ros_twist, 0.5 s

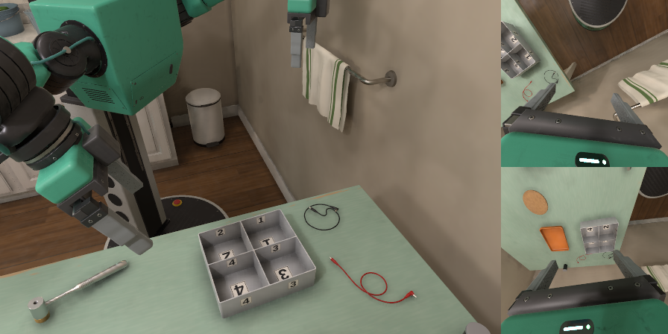R 494 -534 284, 35 25 -90, -67 74 -5, 110. L 578 -28 319, 0 0 -100, 0 100 0, 110. Camera 759 -756 587, -32 72 -62, 93 37 -5

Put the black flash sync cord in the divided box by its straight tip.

right_twist: {linear: {x: 0.072, y: 0.112, z: -0.109}, angular: {x: -0.01, y: -0.12, z: 0.87}}
right_gripper: {position: 0.110}
left_twist: {linear: {x: 0.000, y: 0.000, z: 0.000}, angular: {x: 0.00, y: 0.00, z: 0.00}}
left_gripper: {position: 0.110}
